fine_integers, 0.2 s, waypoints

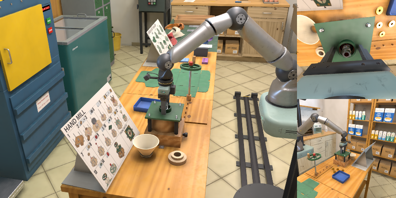R 594 238 160, 0 0 -100, -1 -100 0, 77. Base. Camera 382 1473 851, 20 -87 -46, -98 -22 -2
59419,23849,15979,-31410,234,56,7689,0,0,0

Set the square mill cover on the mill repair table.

59419,23857,15991,-31407,232,54,3689,-1,-4,0
